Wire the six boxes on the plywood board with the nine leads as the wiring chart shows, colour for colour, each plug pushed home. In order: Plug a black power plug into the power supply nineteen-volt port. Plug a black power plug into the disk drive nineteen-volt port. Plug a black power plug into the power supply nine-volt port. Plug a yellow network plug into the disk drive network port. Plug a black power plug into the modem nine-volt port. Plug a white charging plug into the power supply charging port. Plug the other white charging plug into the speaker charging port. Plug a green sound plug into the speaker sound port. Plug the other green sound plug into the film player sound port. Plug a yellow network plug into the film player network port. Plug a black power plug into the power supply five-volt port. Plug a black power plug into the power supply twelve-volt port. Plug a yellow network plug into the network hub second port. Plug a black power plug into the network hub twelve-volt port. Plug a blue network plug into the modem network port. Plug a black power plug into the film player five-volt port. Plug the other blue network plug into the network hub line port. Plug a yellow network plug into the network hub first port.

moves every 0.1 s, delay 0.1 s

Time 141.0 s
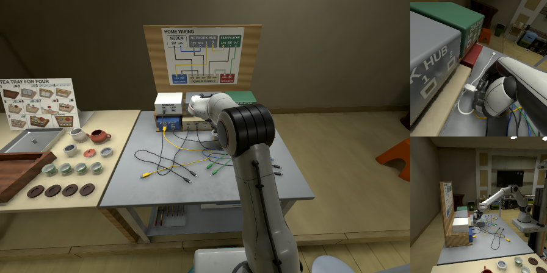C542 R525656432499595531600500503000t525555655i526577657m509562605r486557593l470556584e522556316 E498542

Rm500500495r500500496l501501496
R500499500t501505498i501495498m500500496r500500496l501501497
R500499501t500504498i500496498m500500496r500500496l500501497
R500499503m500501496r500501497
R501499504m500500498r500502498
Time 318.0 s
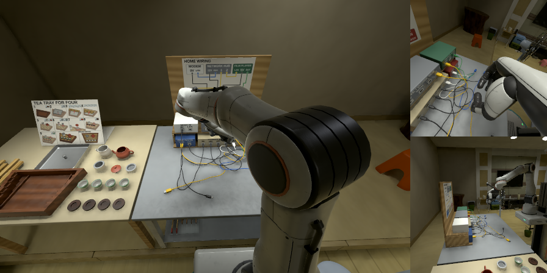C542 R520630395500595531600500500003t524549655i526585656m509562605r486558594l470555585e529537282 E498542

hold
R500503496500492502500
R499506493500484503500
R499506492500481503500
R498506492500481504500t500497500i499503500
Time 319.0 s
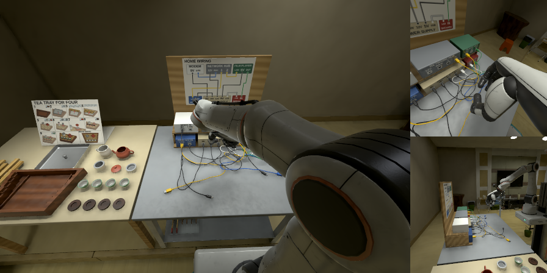C542 R517637390478595522586509549008t524546655i525588656m509562605r486558594l470555585e538534265 E498542

R498507494498481503500
R498506494498481503500
R498507494498481503500
R498507494498481502500
R498507495498481502500
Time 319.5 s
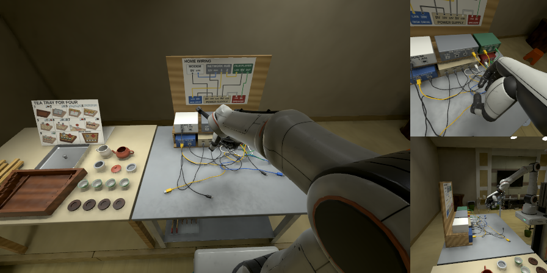C542 R514641386467594508563515576008t524546655i525588656m509562605r486558594l470555585e539533261 E498542

R497507495499481502500
R497507495499481502500
R497507495498481501500
R497508495498481501500
R496508494498481501500
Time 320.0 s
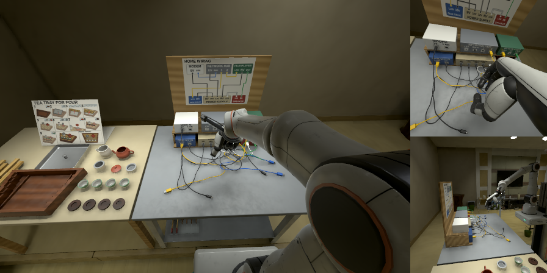C542 R512645383465594494535519592008t524546655i525588656m509562605r486558594l470555585e539533263 E498542

R496507494499481501500
R496508495499481501500
R496508495498481501500
R495508494498480501500
R495508494499481501500
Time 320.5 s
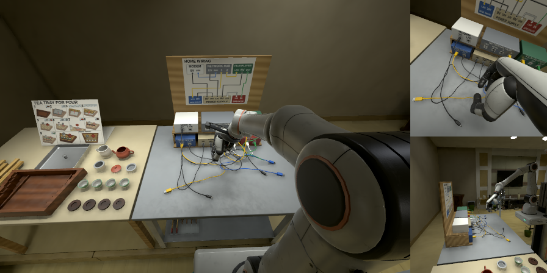C542 R509650380470593479500522597008t524546655i525588656m509562605r486558594l470555585e539534270 E498542

R495508494499481501500
R495508494499480500500
R495508493499481500500
R494508493499481501500
R494508493499481501500
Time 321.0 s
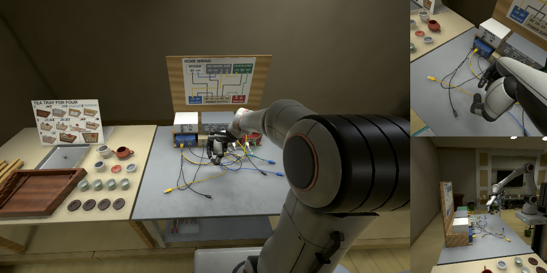C542 R507655375481593467461524589008t524546655i525588656m509562605r486558594l470555585e539536281 E498542

R495508494499481501500
R495508493500481501500
R494508493500481501500
R494508493500481501500
R494508492500481501500
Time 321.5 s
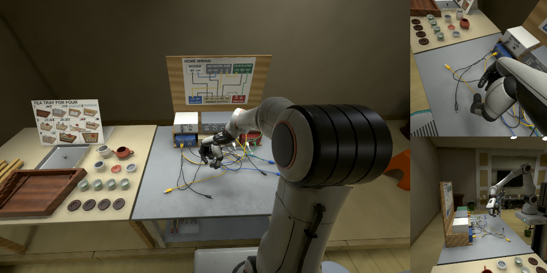C542 R504659372494592462432524569008t524546655i525588656m509562605r486558594l470555585e538539290 E498542

R494508492500481501500
R495507493500481501500
R495508493500481501500
R495508492500481502500
R494508491500481502500
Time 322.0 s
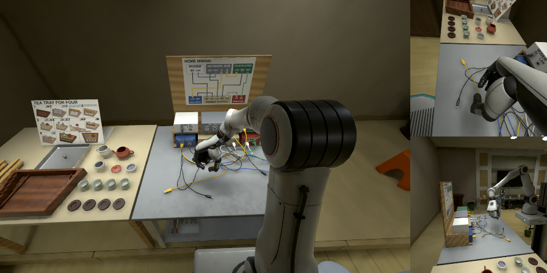C542 R501664368507593463411522540008t524546655i525588656m509562605r486558594l470555585e536542298 E498542

R495507492500482502500
R495508492500481502500
R495508492500481502500
R495508492500481502500
R496508493500482502500
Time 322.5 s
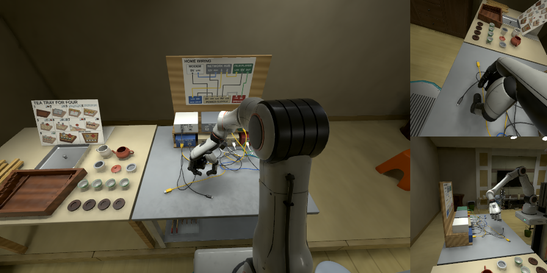C542 R499669364516594468402518505008t524546655i525588656m509562605r486558594l470555585e534545304 E498542

R496508493499482503500
R496509492499481503500
R496509493499481503500
R496509493499481502500
R497509494498482502500
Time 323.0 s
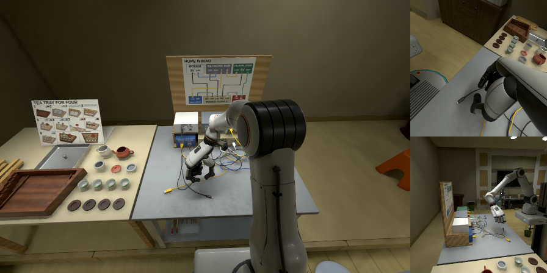C542 R497674361521594475406513470008t524546655i525588656m509562605r486558594l470555585e529550311 E498542

R497509494498482503500
R498510495498481503500
R497510494498481502500
R497510495498481502500
R498510496498481502500
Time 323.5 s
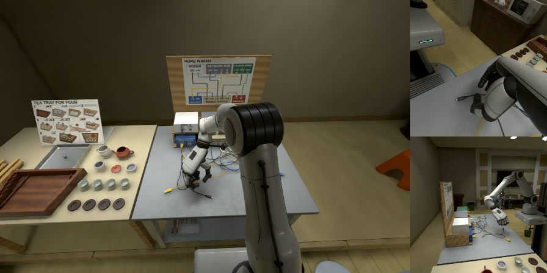C542 R495679359525595480420508441008t524546655i525588656m509562605r486558594l470555585e525555316 E498542

R499510496497482502500
R499511496497481502500
R500511497497481502500
R500510498497483501500
R500506498498490500500
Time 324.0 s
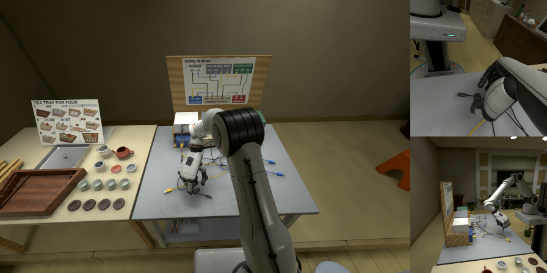C542 R494685357527595485449501414008t524546655i525588656m509562605r486558594l470555585e517563322 E498542

R500502499499496500500
R501499499
hold
hold
hold
R508504495500498500500
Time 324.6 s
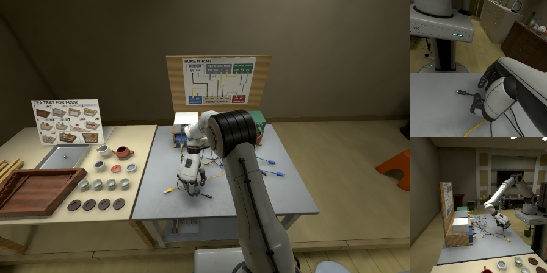C542 R494687357527595486454500411008t524546655i525588656m509562605r486558594l470555585e517564323 E498542

R515509491500495500500
R518513489500494500500
R517514490501494500500
R513516492500495500500
R508515495500496500500
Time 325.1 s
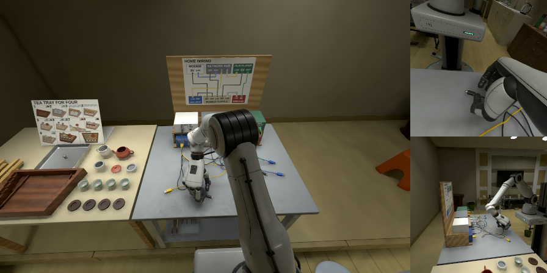C542 R502694353529595489463500407008t524546655i525588656m509562605r486558594l470555585e517564323 E498542

R504513498
R502509498
R501505499
hold
hold
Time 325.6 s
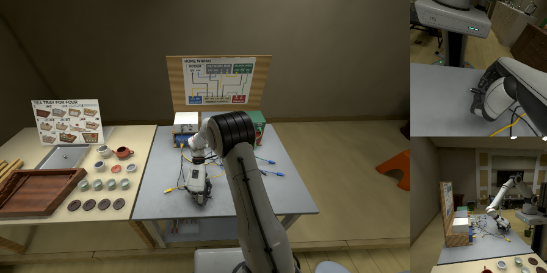C542 R503699353529595489465500406008t524546655i525588656m509562605r486558594l470555585e517566325 E498542

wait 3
R501500499
hold
R501500499
hold
R501500499
hold
Rt500506500i500495500
hold
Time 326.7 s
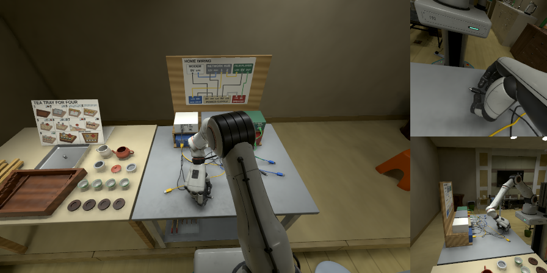C542 R503699353529595489465500406007t524546654i525588656m509562605r486558594l470555585e517566325 E498542

hold
R501500499t500503500i501495500
hold
Rt500498500i500499500
Rt500500499i500499499m500500498r500500498l500500498
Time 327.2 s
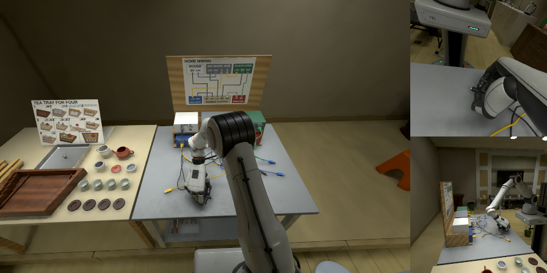C542 R503699353529595489465500406000t525551655i526582657m509562605r486558594l470555585e517566325 E498542

R501497499t500503498i500497498m500499495r500500496l501500496
R501490499t501506497i501494497r500500496
R501483500500503500500t501504498i501496498m500500495r500500496l501501496
R501477500501508500500t500503499i500497499m500500495r500500496l501501496
R501474503502513499500t500502500i500498499r499500496
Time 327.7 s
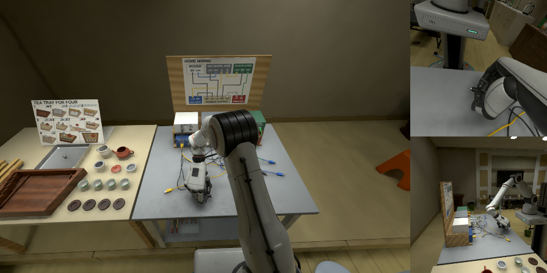C542 R503694353529595489462500408000t525552653i526581656m509561599r486557589l470556580e518564323 E498542

R501474505503517498500m500500496r499501496l500501497
R501476509503519498500t501503499i501497499m500501496r500501496l500501497
R502478512502519498500t501504498i501496498m500501496r500501496l500501497
R502480514502519499500t501505498i501495498m500501497r500501496l500501497
R502483516503519498500m500501497
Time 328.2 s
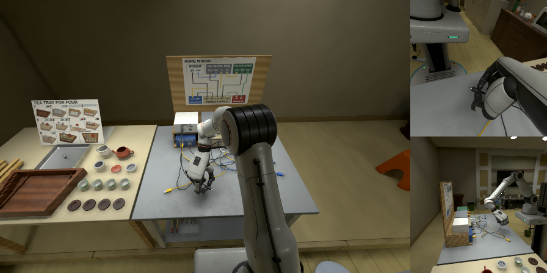C542 R503680358527595483431507428000t525552654i526581656m509562592r486558582l470558574e526556318 E498542

R503486518503519498500t501506498i501494497m500501497r499502498l500501498
R502488519502519498500m500501498l500501499
R502490520502519498500t501507498i501493497r499502499
R502493519502519498500r500502499
R503494520502519498500
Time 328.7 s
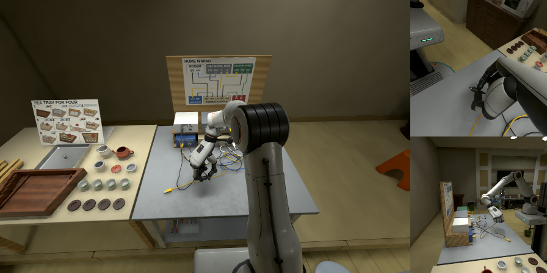C542 R504675369524594477411512457000t525553654i526581656m509564589r485561580l469559572e530555318 E498542

R503494519502519498500
R502494518502519497500
R502494518502519497500
R502494518502518498500
R502495518502519498500
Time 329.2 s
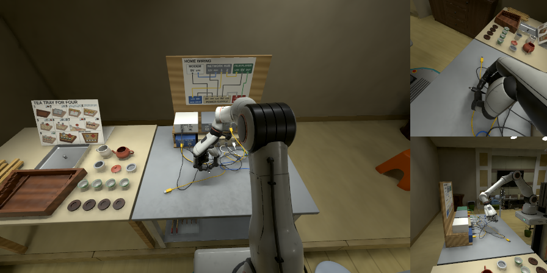C542 R504672378520593470402518488000t525553654i526581656m509564589r486561580l469559572e533555318 E498542

R502495517501519498500
R502496516501519498500
R502496515501519499500
R502496514501519499500
R503496514501519499500
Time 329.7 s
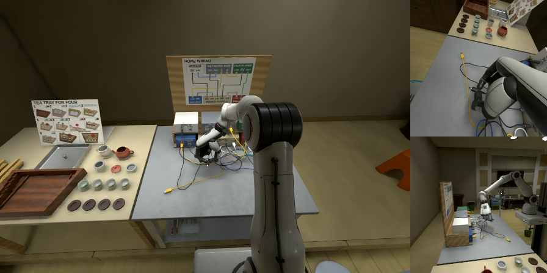C542 R504670388511592463406522527000t525553654i526581656m509564589r486561580l469559572e536554317 E498542

R503497514501519498500
R502497513501518498500
R501497513501519499500
R502497512501519499500
R502497511501519499500
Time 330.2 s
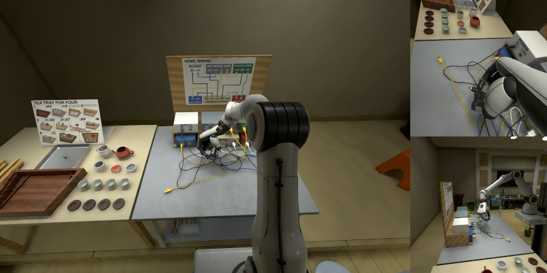C542 R504668396499592461422524558000t525553654i526581656m509564589r486561580l469559572e538553315 E498542

R502497511501519500500
R502498510501519500500
R502499507501515499500
hold
hold
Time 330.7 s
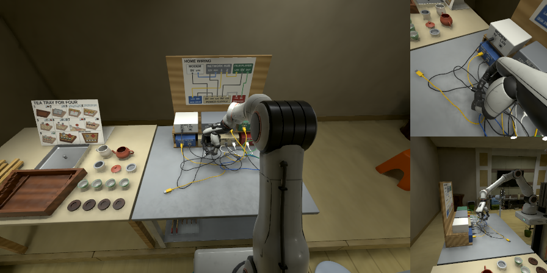C542 R504668401489592462442525577000t525553654i526581656m509564589r486561580l469559572e538551313 E498542

Rt501505498i501494497
R501499499501500500500t500503499i500496498
Rt500502499i500497498m500500501r500499500l501500501
Rm500500502r500499501
R500499502500504500500r500499502l501499502
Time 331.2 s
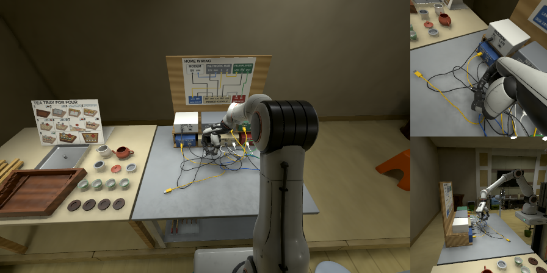C542 R505668401489592463442524578000t525552654i526581656m509564590r486561580l469559573e538550312 E498542

R501498506500512500500m500500502
R502498508501517500500t501503499
R502497508501519500500
R502498507501520500500t501504498i501496498m500500499r500500499
R502498507501520500500t501505498i501495498r500501498l500501499
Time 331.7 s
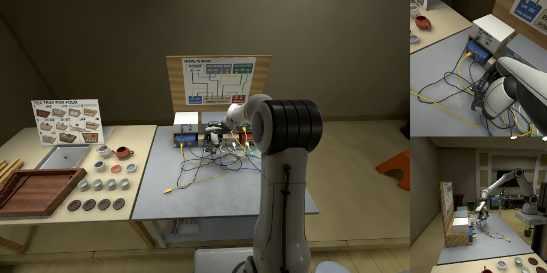C542 R504667405480592467464524590000t525552654i526581656m509564592r486560582l469558574e538548310 E498542

R501498506502519500500i501494498m500500498
R501498506502519500500t501506498i501494497l500501499
R501498505502519500500t501507498i501493497r499500499
R501498505502519499500
R501498504502519499500t501507497l501500499
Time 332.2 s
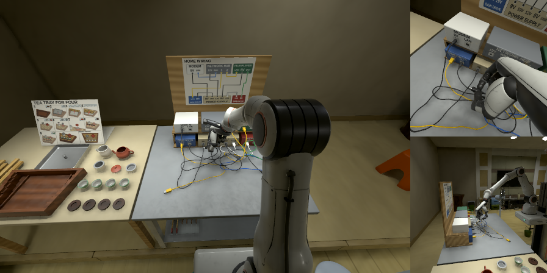C542 R505667409469592478499523597000t525552654i526581656m509564590r486561580l469559573e537545305 E498542

R500498504503519499500m500501499
R500499503503518499500
R499499503502517499500
R500499502501516499500
R500498502502515499500
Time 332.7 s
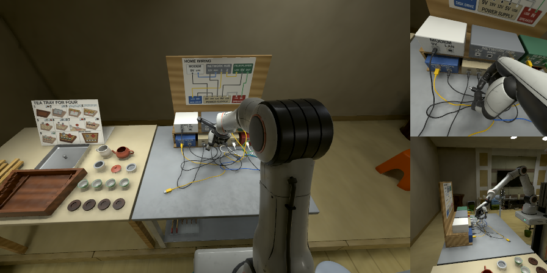C542 R504667412464593493532519593000t525553654i526581657m509564589r485561580l469559572e534543301 E498542

R500499501502515498500
R499500501502516498500
R499499501502517498500
R500499501502517498500
R500499501502518497500
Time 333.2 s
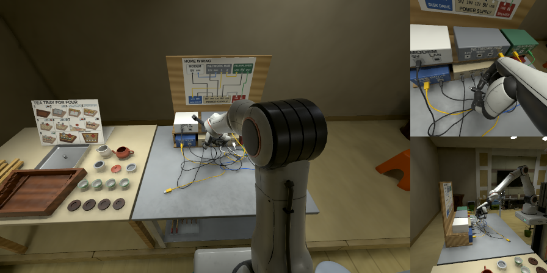C542 R504667414466594507559516579000t525553654i526581657m509564589r485561580l469559572e531543299 E498542

R499499502502519497500
R499499502502519497500
R500500501502519497500
R499499501502519497500
R499499501501519496500
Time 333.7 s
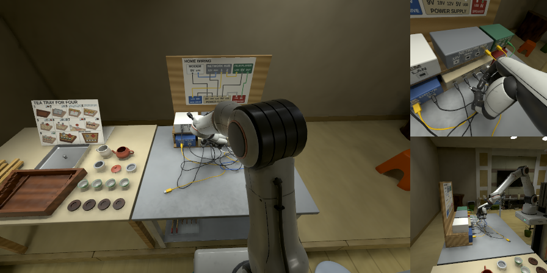C542 R504666417476594523585510551000t525553654i526581657m509564589r485561580l469559572e524545302 E498542

R499499501501520496500
R499500501501519496500
R499500501500519496500
R499500501500519497500
R499500501500519497500
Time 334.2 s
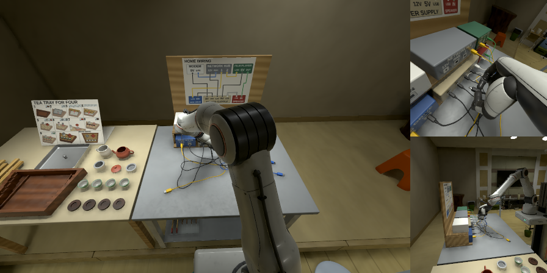C542 R504666418490595530598504521000t525553654i526581657m509564589r485561580l469559572e518550307 E498542

R499499503500517497500
R499499508500511497500
R500500509500505498500
R501500505
hold
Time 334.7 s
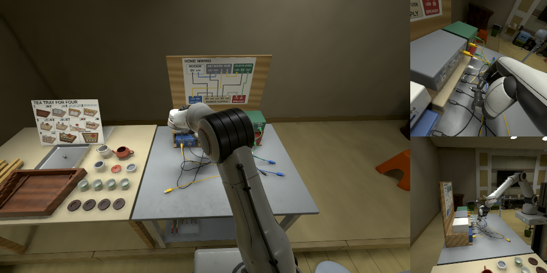C542 R504667421501595531600500499000t525553654i526581657m509564589r485561580l469559572e512558315 E498542

Rt500504498i501495497r500501499
Rt500502499i500497498
Rm500499502r500500501l500500501
R501499500r500499502l501499502
R501499506m500499503
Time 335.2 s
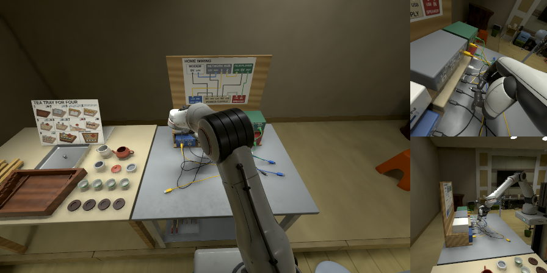C542 R504666421501595531600500500000t525552654i526581656m509564590r486561581l469559573e512558315 E498542

R500499514499501501500
R500498521
R500498525499501500500t501503499i501496498l501500501
R500498525499501500500t501504499i501495498
R500499523t501505498m500500498r500501499l500501499
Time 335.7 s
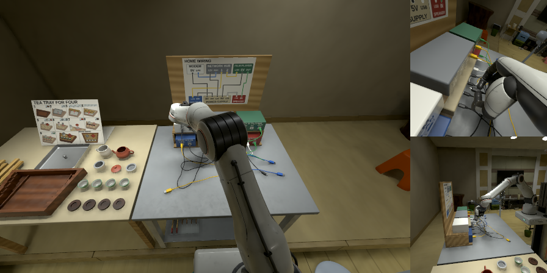C542 R503666432501596529600500498000t525552654i526581656m509563592r486560582l469558574e511567323 E498542

R501498518500500500500t501506498i501494497m500501498r500501498
R501498514i501493497m500501498
R500498509t501507497i501493496
R500499506t501506498i501494497m500500499r500500499l500500499
R501499504t501505498i501495497
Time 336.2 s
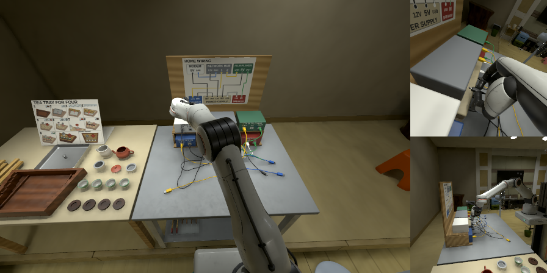C542 R503666439501596528600500498000t525552654i526580656m509564590r486561580l469559573e510573328 E498542

R501499503t500503499i500497498
Rm500500501r500500501l501500501
Rm500499502l501499502
Rm500499503r500499502
hold
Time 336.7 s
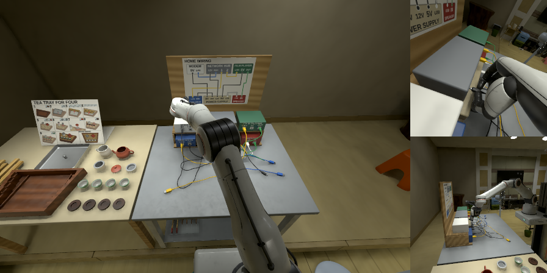C542 R503666441501596528600500498000t524552654i526581656m509563591r486560581l469558574e510574328 E498542

Rt501503499i501496498l501500501
R501499500t501505498i501494497l501500500
Rt501506498m500501498r499501499l501501499
R501499501r499501498
R500499502t502507497i502492496m500501498l500501499
R500499503t502508497i502491496
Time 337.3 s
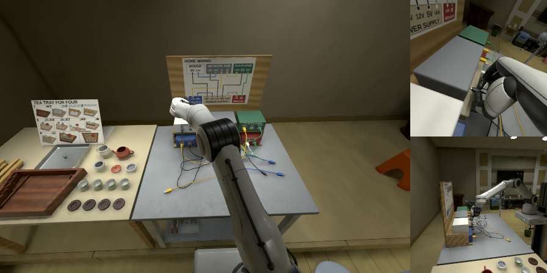C542 R503666441501596529600500498000t524553654i526581656m509564590r485561581l469559573e510575329 E498542

R500499503t502510496i502489495m500500499r500501499l500500499
R501499504t503511495i502488494
R501499505t503512494i502487493
R501499505500500500500t503513494i502486493r500500499
R501498506
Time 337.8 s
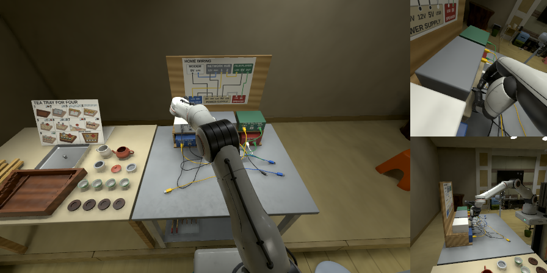C542 R503666443501596528600500497000t523553654i526581656m509564589r485561580l468559572e509577330 E498542

R501499506i503486493
R501499506
R501499504
hold
hold
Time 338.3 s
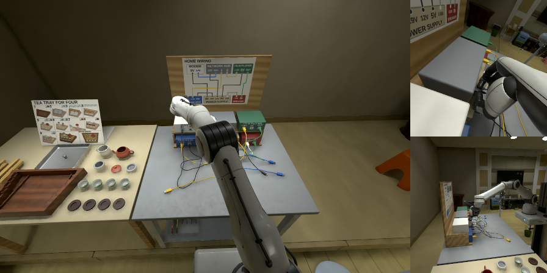C542 R503666444501596528600500497000t523554654i527581657m509564589r486561579l468559572e509578331 E498542

hold
R501499500
R501500498t504509496i501489494
Rt501503499i500496498
R501500500t499500500i500501500
R502499500t500499500i501502500
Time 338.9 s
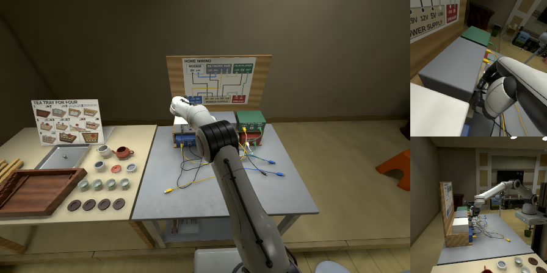C542 R503666444501596529600500497000t523553654i526581656m509564589r486561579l468559572e509578331 E498542

Rt500498500i500502500
Rt500498500i500502500
R501498499
hold
hold
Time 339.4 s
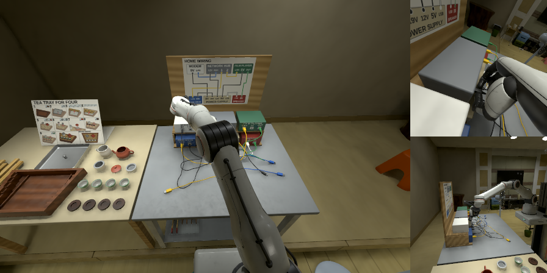C542 R503666444501596528600500498003t522550654i526584657m509564589r486561579l468559572e509578331 E498542

R501499499
hold
R501495497
R501488493
R501485484m500500501r500500501l500500501
R502488472t501499500m500499507r500499502l500499502
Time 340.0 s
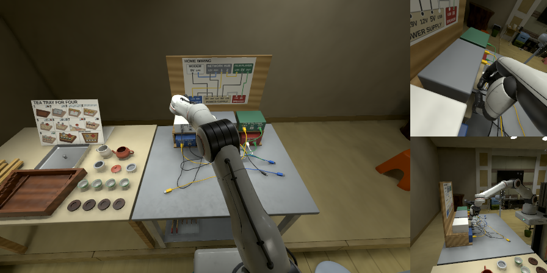C542 R503662441501596528600500498003t522550654i526584657m509564589r486561579l468559572e510573328 E498542

R502492462500504500500t502494501i499505500m500497510r500497509l501497508
R501495457500511500500m500498511r500498505l501498505
R504498458499517500500i499504500m500500508r500498509l502498507
R510500458499520500500m500501506r500499507l501499506
R519502462499520500500
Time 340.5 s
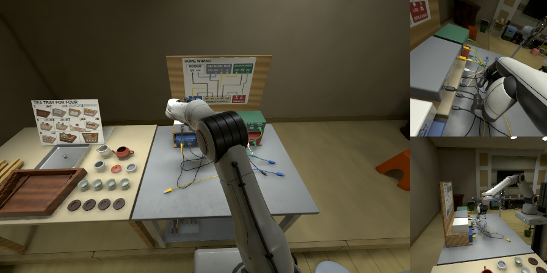C542 R505660420506596529597501476010t524544655i525589657m509562603r486558591l470555582e511562318 E498542

R528503467499520500500
R535505473499521500500
R537506479499520500500
R540507483498520499500
R542507486499521499500
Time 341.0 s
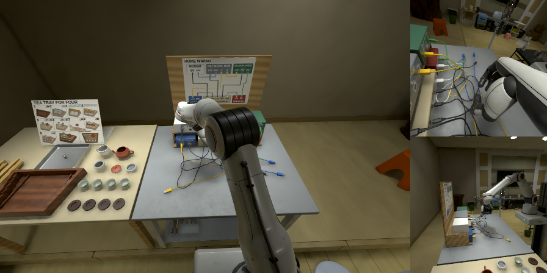C542 R523663406516596525582501443010t524544655i525590657m509562605r486558593l469555584e517559318 E498542

R542508489499520500500
R543508490499520500500
R543507490500520500500r500500501
R541507490500519499500
R542507490500519499500
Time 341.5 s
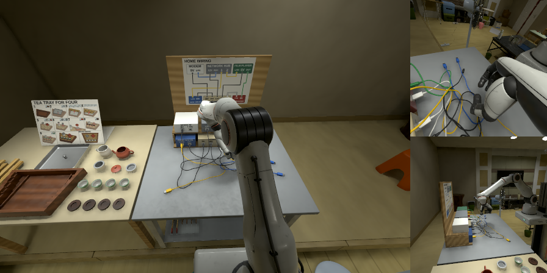C542 R544667401523596518559501419011t524544655i525590657m509562605r486557594l469555584e525561323 E498542

R542508490500520500500
R543507490500520500500
R542507490499519499500
R542507490500519499500
R541507490500519499500
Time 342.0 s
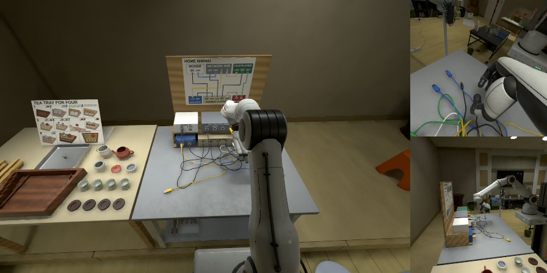C542 R569672395529595506522500402010t524544655i525590657m509562605r486557594l469555584e539567330 E498542

R542507490500519500500
R542509490500519500500
R541512490500519499500
R538517491500519499500
R531523493500518499500
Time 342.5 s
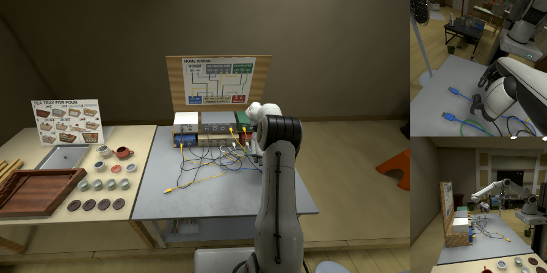C542 R590678390530595495485499401010t524544655i525590657m509562605r486557594l469555584e554576335 E498542

R520527495501516500500
R508522497501511500500
R503510499
R500501500
hold
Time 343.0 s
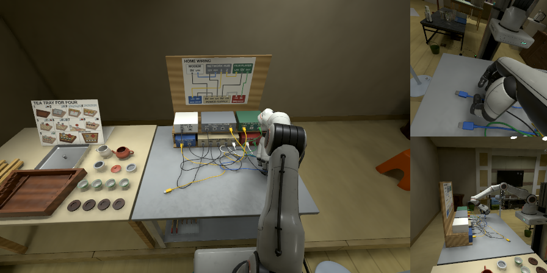C542 R596687389529595490469499405010t524544655i525590657m509562605r486557594l469555584e560585338 E498542

hold
hold
hold
R499499499
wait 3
R507504498500499500500
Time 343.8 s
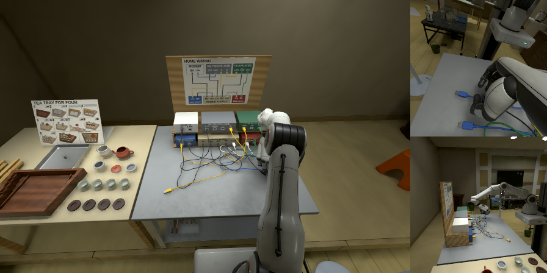C542 R596687389529595490469500405010t524544655i525590657m509562605r486557594l469555584e560584337 E498542

R514509496500498500500
R517514494500497500500
R516515495500497500500
R512516497500497499500
R507515498
